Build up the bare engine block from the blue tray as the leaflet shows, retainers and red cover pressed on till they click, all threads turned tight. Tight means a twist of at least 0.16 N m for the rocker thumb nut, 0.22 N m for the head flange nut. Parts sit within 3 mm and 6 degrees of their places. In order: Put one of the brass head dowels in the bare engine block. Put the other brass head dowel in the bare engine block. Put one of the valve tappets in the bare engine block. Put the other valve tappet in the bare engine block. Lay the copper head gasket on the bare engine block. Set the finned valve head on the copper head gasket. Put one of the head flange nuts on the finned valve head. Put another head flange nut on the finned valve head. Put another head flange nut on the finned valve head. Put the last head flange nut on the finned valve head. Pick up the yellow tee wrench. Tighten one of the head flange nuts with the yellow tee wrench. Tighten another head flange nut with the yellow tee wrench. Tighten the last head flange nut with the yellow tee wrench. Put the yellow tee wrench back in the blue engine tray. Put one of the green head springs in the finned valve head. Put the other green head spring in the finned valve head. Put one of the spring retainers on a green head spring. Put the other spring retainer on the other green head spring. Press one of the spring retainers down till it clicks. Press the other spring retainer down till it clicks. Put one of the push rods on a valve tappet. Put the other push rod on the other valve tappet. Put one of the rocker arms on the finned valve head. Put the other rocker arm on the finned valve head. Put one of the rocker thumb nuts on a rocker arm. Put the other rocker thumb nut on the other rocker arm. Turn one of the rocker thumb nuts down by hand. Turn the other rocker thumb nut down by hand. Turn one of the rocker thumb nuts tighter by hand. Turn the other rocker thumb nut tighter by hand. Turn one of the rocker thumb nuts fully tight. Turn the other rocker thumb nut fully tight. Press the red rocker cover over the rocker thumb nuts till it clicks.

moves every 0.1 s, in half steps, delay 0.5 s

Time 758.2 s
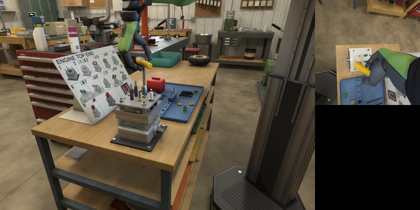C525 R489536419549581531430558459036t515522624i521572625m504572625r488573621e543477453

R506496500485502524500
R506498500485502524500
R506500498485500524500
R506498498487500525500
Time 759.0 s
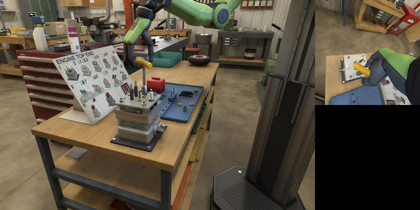C525 R489536419524596514415527455037t515521624i521573625m504573625r488574621e557502461

R506502498485500524500
R506502498486498523500
R506502500487498525500
R506502500485498526500
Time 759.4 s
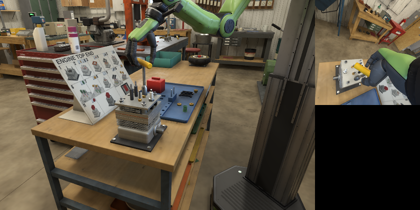C525 R489536418505600503413506452037t515521624i521573625m504573625r488574621e566510466

R506502498485500526500
R506502498485500526500
R506502498485498526500
R506504498487498525500
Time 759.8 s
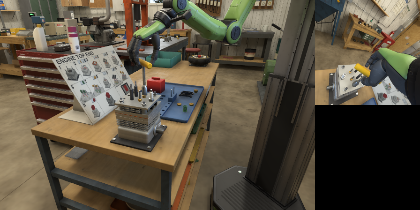C525 R490536417487599493414485452037t515521624i521573625m504573625r488574621e575517470

R506504498485500526500
R506504498485500524500
R506504498485500526500
R506502498485500526500
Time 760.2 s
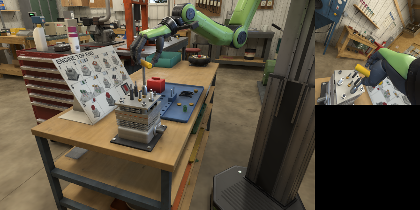C525 R490536417466592481420461454037t515521624i521573625m504573625r488574621e586522476

R506504498485500526500
R504504499485500526500
R503504501487500525500
R503504501485500526500
